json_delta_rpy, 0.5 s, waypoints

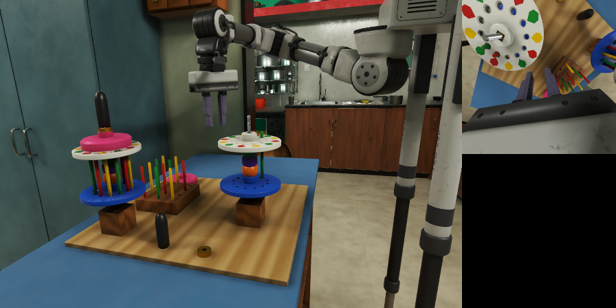R 623 171 1067, -1 -1 -100, 71 71 -1, 24. Base. Camera 351 862 1172, 31 -92 -25, -95 -31 -4

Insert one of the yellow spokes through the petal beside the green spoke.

{"arm": {"position": {"x": 130.9, "y": 15.8, "z": -94.2}, "rotation": {"roll": 0.0, "pitch": -0.4, "yaw": 0.0}}}
